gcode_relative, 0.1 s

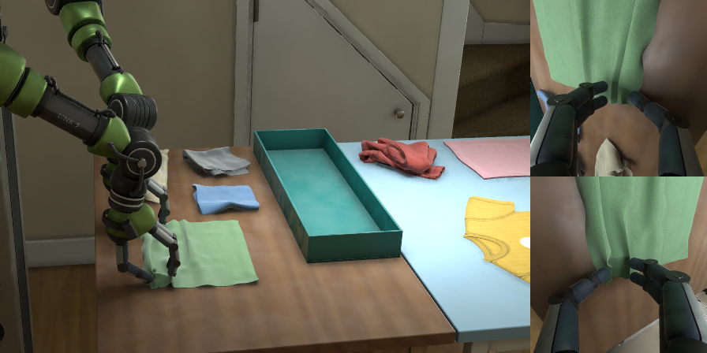R 204 -211 26, 42 0 -91, 91 0 42, 27, tips 0 -21 144, 12 23 146, -12 23 147. L 201 2 25, 42 0 -91, -91 -1 -42, 28, tips 0 22 145, 12 -23 147, -12 -23 147. Base. Camera 128 -1543 788, 18 90 -39, 98 -18 4

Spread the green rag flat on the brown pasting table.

T1 G91 G1 X-1.0 Y-0.2 Z0.3 A0.0 B0.0 C0.0 S31.9
T1 M100 (thumb) 0.0 -1.3 0.5
T2 G91 G1 X-1.6 Y0.1 Z0.2 A0.0 B0.0 C0.0 S31.6
T2 M100 (thumb) 0.0 1.2 0.7
